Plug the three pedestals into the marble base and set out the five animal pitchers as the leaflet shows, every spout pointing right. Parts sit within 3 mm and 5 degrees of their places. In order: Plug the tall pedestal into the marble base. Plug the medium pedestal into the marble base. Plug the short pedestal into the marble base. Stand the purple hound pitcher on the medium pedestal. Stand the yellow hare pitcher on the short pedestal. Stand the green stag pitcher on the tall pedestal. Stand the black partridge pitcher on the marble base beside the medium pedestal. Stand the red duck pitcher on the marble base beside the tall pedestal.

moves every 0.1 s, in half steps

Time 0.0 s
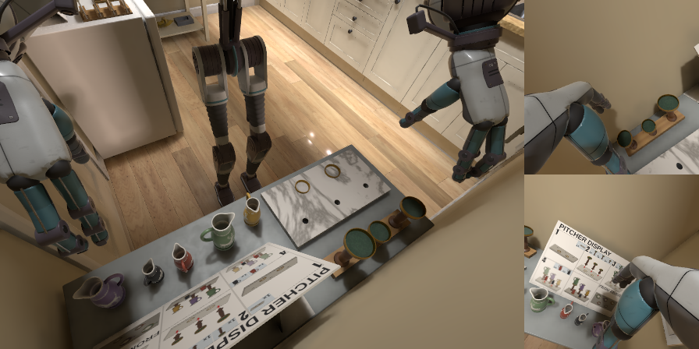C555 R446580294500600500545500411119t521486652i530630654m506630655e358582381 L591587330500600499455500589119t521513652i530370654m506370654e639565448

hold
R496510506498500496500 L492494497500506500500t500497501i500503501m500504500
R490524516498502490500 L478484495500516500500t500493501i500507501m500507500
R485544534499506487500 L458492491500528500500t500490501i500510501m500510500
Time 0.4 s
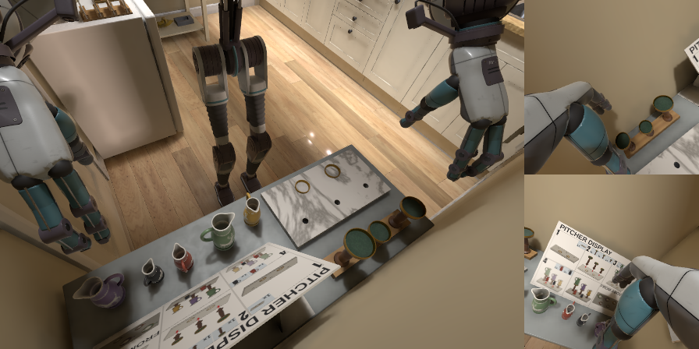C555 R445583296505600499544497410119t521486652i530630654m506630655e358585385 L588585329500600499463500593112t522508653i530377655m506375654e639564448

R487564552500508491500 L440516486500542500500t500497501i500501500m500501500
R493582565504508494500 L433540478500552500500t500490501i500504501m500503500
R498584567504508494500 L437548468501554502500t500499500i500501500
R499584569506508495500 L446550455501554502500t500499499i500503499m500505500
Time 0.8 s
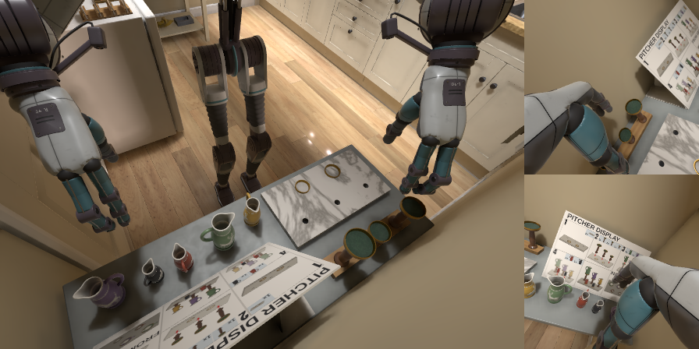C555 R444600310511599500538496407119t521486652i530630654m506630655e357598405 L574593323500600501500499600101t522501654i530381655m506380654e636567444

R501586568507508497500 L452550443499556503500t500501499i500501499
R501586570505508497500e514546597 L456550430499556503500t500495500i500502500
R502584572505508497500 L464548417498554501500t500482501i500510501m500507500
R502582572505508496500 L472550411498552501500t500501500i500501500m500501500
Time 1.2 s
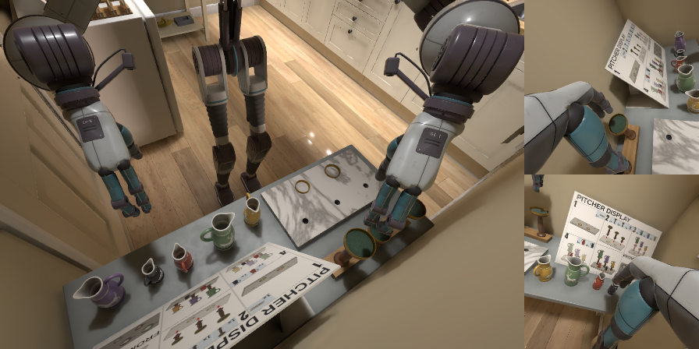C555 R444619325513599504532499405119t521486652i530630654m506630655e360608426 L565603308500600501541499591085t522492654i530387655m506386654e629570432

R503580573504506494500 L479554413498548501500m500498500
R505578577502506495500 L488554431498536501500
R506576579502508495500 L493548457498522501500e468506464
R509574582500508496500 L499534483498510501500i500499500
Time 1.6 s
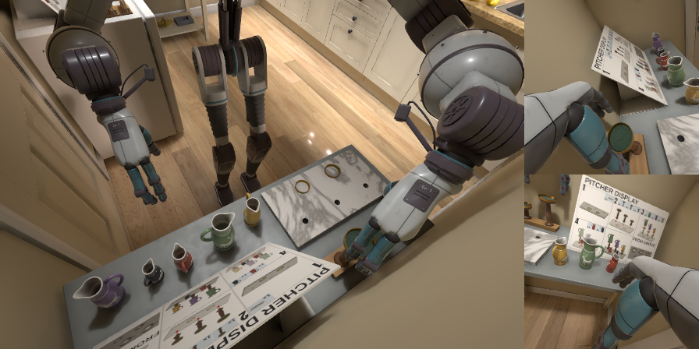C555 R446636342518598505526500404119t521486652i530630654m506630655e364613452 L562615295500600501562499579098t521501654i530383655m506382654e619571419

R513572584498506496500 L500514496
R513568584497506495500
R512566583497506493500
R510554568496504495500
